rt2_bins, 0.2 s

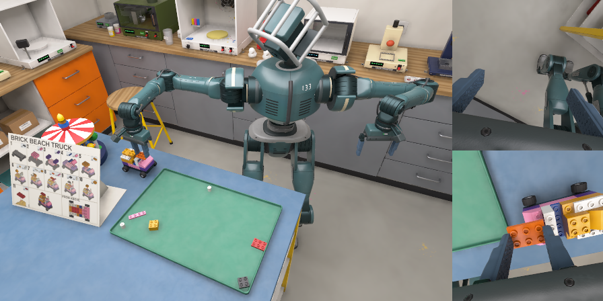R 238 -599 127, 0 0 -100, -39 -92 0, 40. L 249 328 148, 0 1 -100, 0 -100 -1, 110. Base. Camera 1112 -154 906, -75 -8 -66, -6 100 -5

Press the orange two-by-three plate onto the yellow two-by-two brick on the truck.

0 110 103 128 129 127 132 187 128 128 128 128 128 128 0 128 128 128
